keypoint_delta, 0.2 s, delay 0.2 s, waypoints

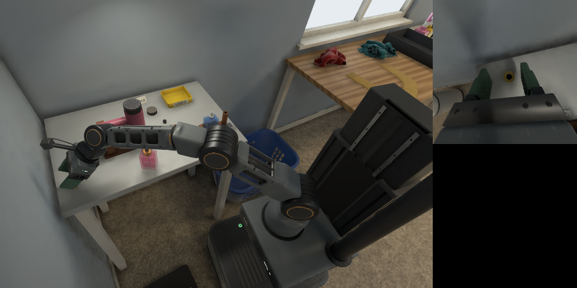R -400 661 408, -64 70 -32, -44 0 90, 56. Base. Camera 721, 7 75 66, 100 -9 0

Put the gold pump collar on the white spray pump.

R500502500500499500500499500 B500500500
